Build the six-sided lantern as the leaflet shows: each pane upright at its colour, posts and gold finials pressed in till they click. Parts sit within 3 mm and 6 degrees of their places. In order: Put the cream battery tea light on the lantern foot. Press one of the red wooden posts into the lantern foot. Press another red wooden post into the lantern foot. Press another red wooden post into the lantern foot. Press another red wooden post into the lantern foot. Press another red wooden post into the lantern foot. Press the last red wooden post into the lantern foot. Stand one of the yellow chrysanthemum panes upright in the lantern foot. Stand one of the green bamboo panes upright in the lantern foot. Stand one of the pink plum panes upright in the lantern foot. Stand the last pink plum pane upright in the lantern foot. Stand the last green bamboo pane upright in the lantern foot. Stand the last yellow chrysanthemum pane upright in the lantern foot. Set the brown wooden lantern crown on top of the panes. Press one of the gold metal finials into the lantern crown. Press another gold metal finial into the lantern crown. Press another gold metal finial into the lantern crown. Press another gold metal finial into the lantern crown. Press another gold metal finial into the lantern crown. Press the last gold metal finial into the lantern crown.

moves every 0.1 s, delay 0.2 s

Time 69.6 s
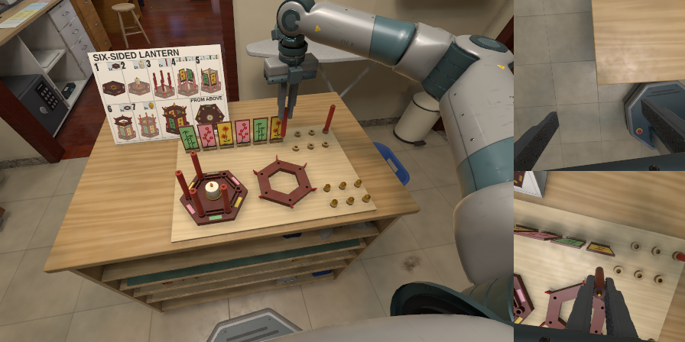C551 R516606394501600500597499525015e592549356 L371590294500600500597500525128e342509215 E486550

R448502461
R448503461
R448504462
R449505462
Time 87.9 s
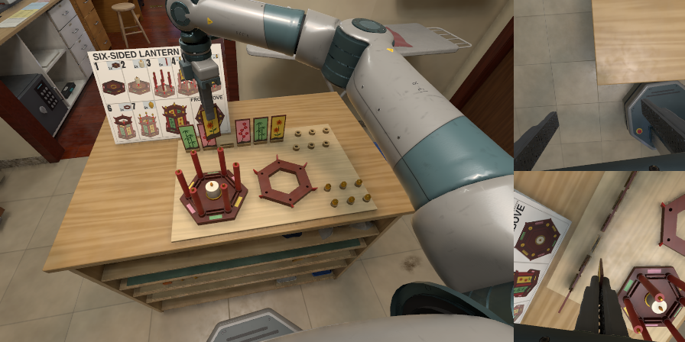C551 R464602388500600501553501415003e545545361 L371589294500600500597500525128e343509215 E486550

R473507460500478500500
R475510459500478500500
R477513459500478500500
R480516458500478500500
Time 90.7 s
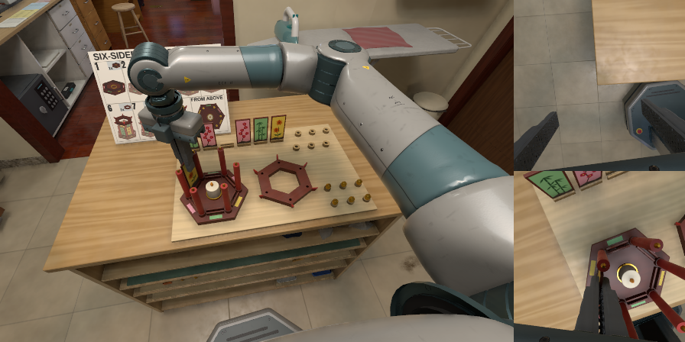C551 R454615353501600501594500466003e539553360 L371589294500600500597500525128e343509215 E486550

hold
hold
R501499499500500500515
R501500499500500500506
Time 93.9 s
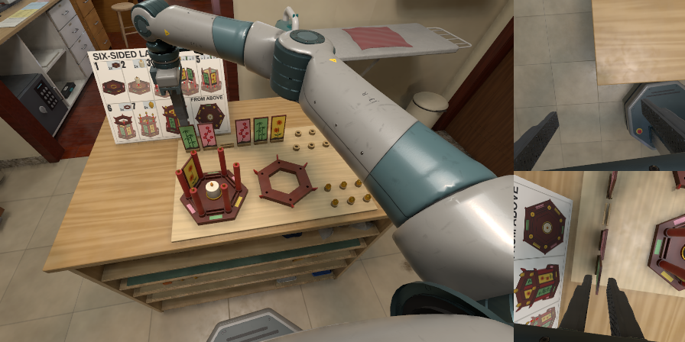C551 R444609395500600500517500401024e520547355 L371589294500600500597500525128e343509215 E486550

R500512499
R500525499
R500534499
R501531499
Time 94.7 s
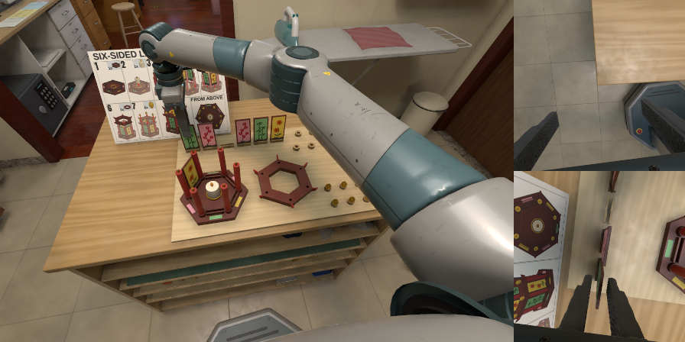C551 R444621395500600500517500402024e520554355 L371589294500600500597500525128e343509214 E486550

hold
hold
hold
R502497499
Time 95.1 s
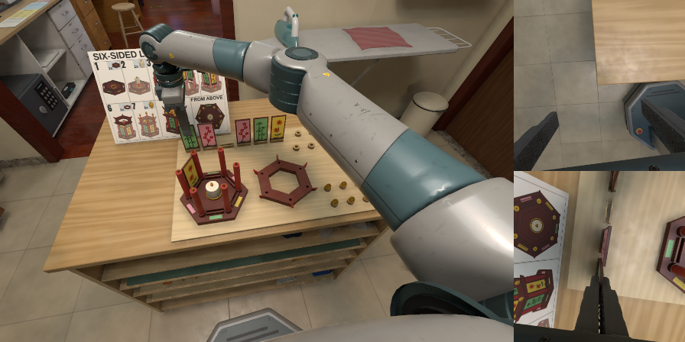C551 R444621395500600500517500402003e519554355 L371589294500600500597500525128e343509215 E486550

R502484498
R504469496
R511459489
R519461481
R531472469
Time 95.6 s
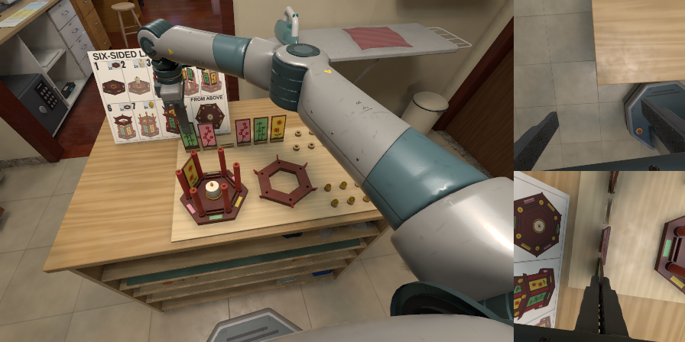C551 R444617394500600500517500402003e520552355 L371589294500600500597500525128e343509214 E486550

R539485460
R543499454
R541509454
R533513459
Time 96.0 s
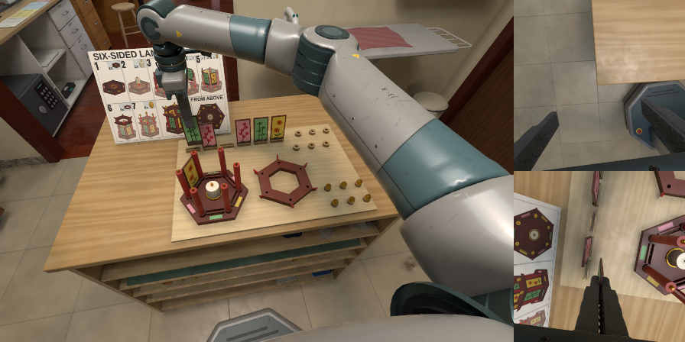C551 R454607384500600501517501402003e538547360 L371589294500600500597500525128e343509215 E486550

R523512468
R513508480
hold
hold
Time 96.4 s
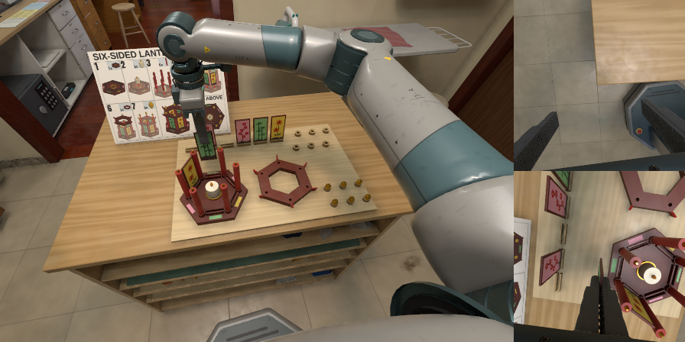C551 R464610371500600501517501402003e549550361 L371589294500600500597500525128e343509215 E486550

hold
hold
R504500487
R505502476501501500500
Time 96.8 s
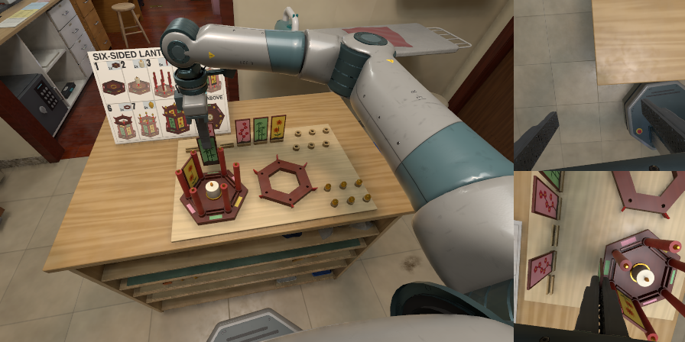C551 R465611370500600500517500402003e549550361 L371589294500600500597500525128e343509215 E486550

R506503473
R505504480
R503506490499500502500
R502508496
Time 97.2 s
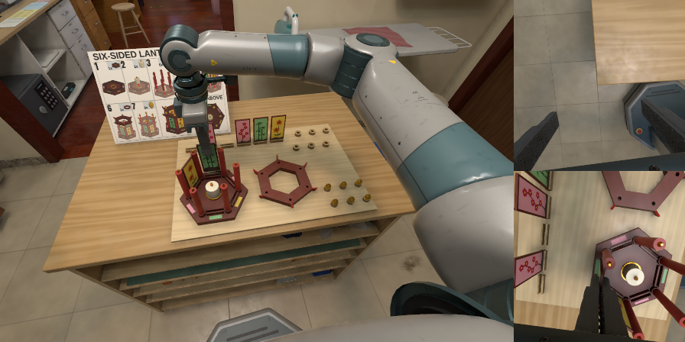C551 R466612364500600501517501401003e550551362 L371589294500600500597500525128e343509215 E486550

R502506499
R503503499500500500500
R503500499500500498500
R502500499501500497500
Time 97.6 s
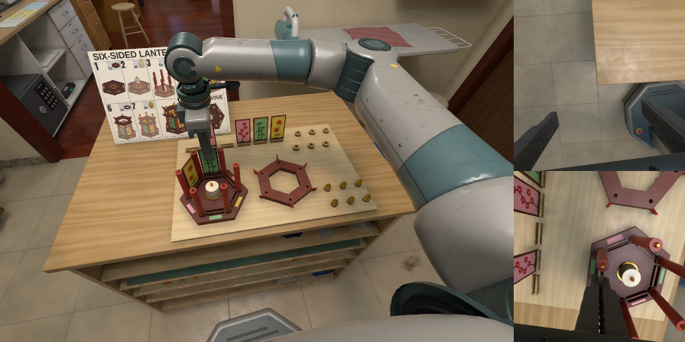C551 R466615362499600500517500401003e552553362 L371589294500600500597500525128e343509215 E486550

hold
R501502499
R501505499500500500500
R501508499
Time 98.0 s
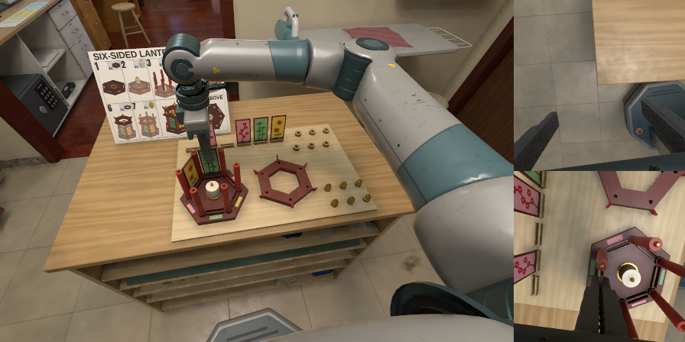C551 R466615362500600501517501401003e551553362 L371589294500600500597500525128e343509215 E486550

R501506499
R501503499
hold
hold
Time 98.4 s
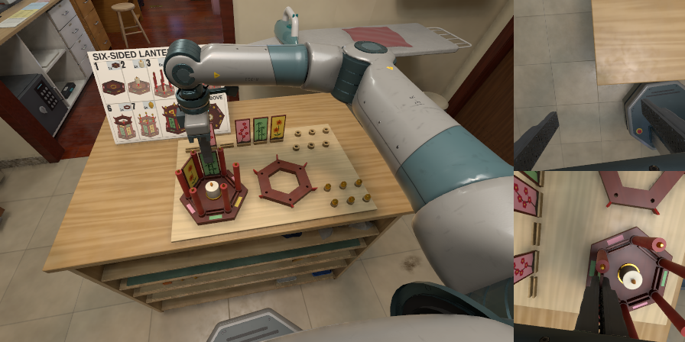C551 R466617362500600501517501401003e551554362 L371589294500600500597500525128e343509215 E486550

R501500499499500500514
R501500499499500500506
hold
hold
R501498500
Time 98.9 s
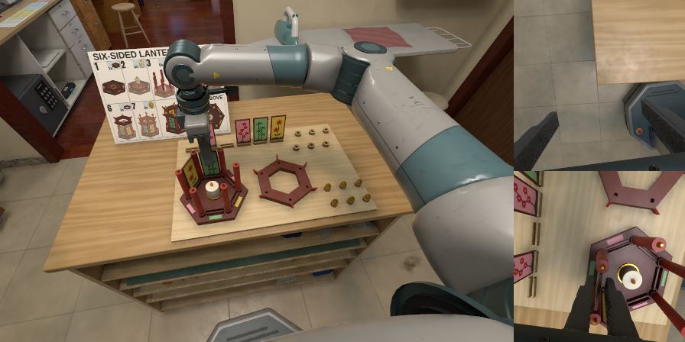C551 R466618362500600500517500401012e551554362 L371589294500600500597500525128e343509215 E486550

R501497500
R501493500
R501488499
R501479499500500501512
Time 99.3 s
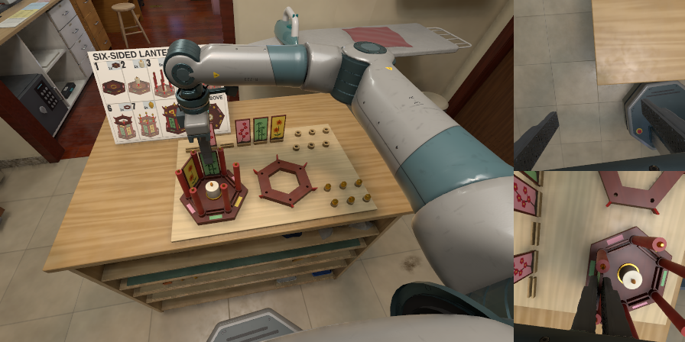C551 R466617362500600500517500401008e551554362 L371589294500600500597500525128e343509215 E486550

R501470499
R499467510
R496473530
R491482550500500500504
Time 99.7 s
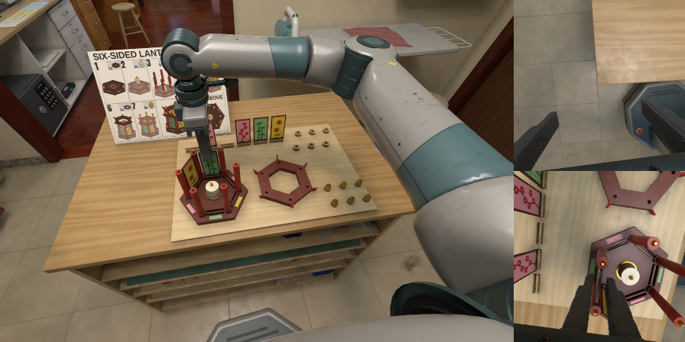C551 R466610362500600500517500401020e551549362 L371589294500600500597500525128e343509215 E486550

R488490562
R487495565
R488501564
R491509554
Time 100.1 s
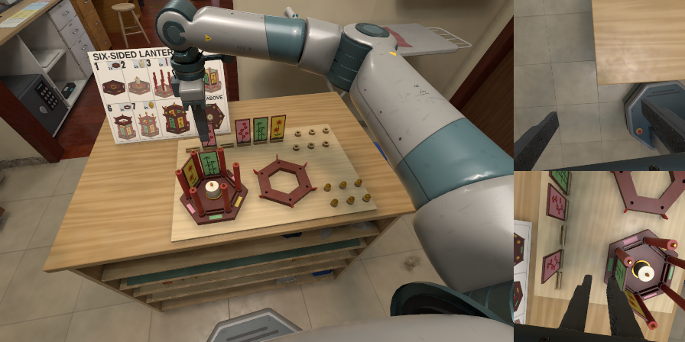C551 R463604376500600499517499401024e547546361 L371589294500600500597500525128e343509215 E486550

R494516538502500500500
R497517522
R499512510
hold
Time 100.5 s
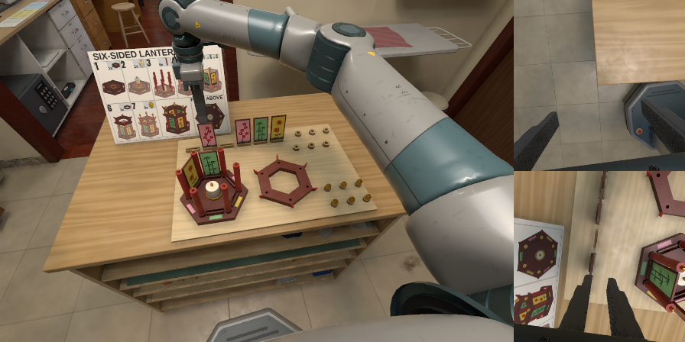C551 R459607395500600499517499401024e536547359 L371589294500600500597500525128e343509214 E486550

hold
R501499499
hold
R501501499
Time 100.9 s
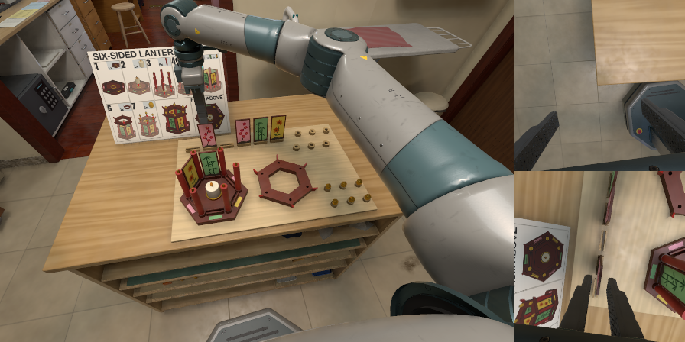C551 R459609397500600500517500401024e535548359 L371589294500600500597500525128e343509214 E486550

R501512499
R501525499500499500500
R501532499
R501530499
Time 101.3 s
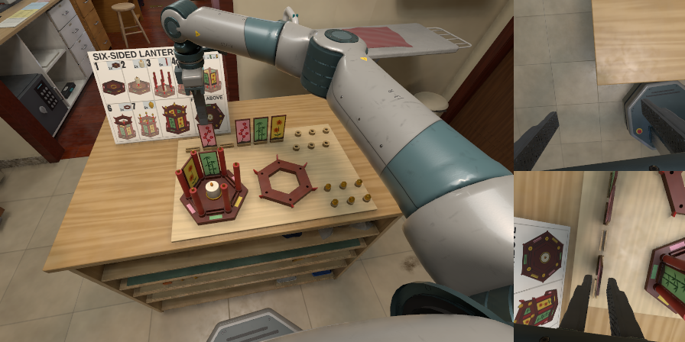C551 R459611397500600500517500401024e535549360 L371589294500600500597500525128e343509215 E486550

R501519499
hold
hold
R501499499500500500476
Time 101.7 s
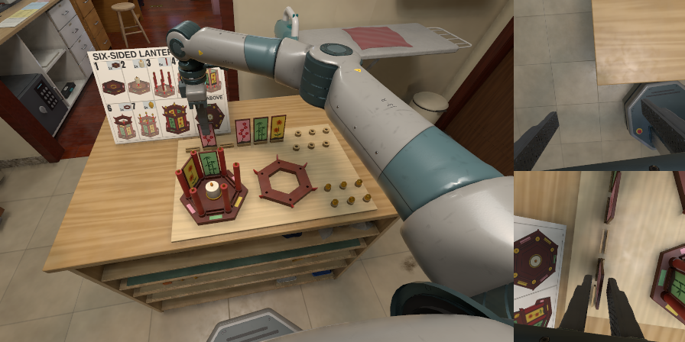C551 R459621397500600500518500402024e535554359 L371589294500600500597500525128e343509214 E486550

hold
hold
hold
R502497499500501501500
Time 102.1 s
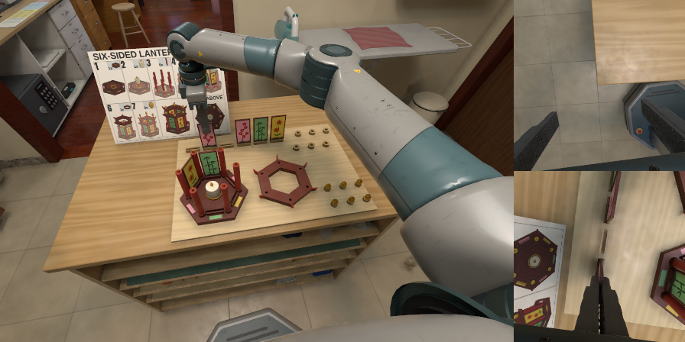C551 R458621397500600500518500402003e535555359 L371589294500600500597500525128e343509215 E486550

R502485499500504501500
R503472498500509500500
R506460494500515500500
R510456489501520500500
R517459482500523500500
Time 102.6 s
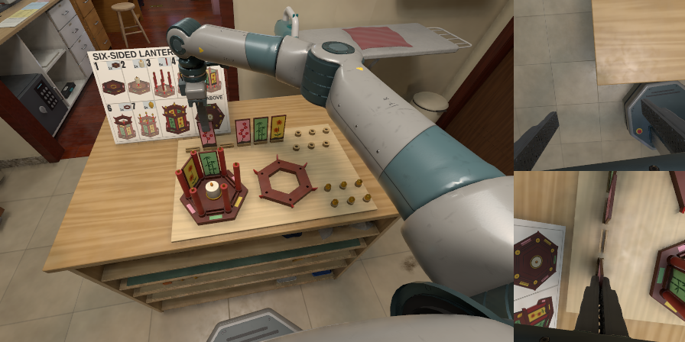C551 R459618397500600500514500401003e536553359 L371589294500600500597500525128e343509214 E486550

R523466476500525500500
R528477469499525500500
R531487466499525500500
R532496463499525500500
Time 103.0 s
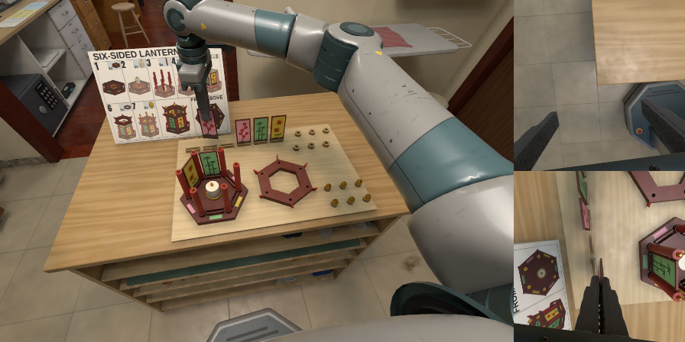C551 R464603391500600501485501401003e546545361 L371589294500600500597500525128e343509215 E486550

R532502463499525500500
R532508463499525500500
R531512463499524500500
R530516463499524500500
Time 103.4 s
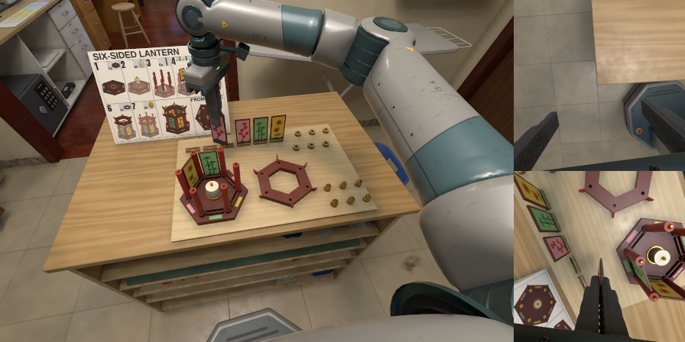C551 R474602379500600502456501410003e559545362 L371589294500600500597500525128e343509215 E486550

R528519464499524500500
R523520468499522500500e522510498
R516519474499519500500
R509513483499512500500
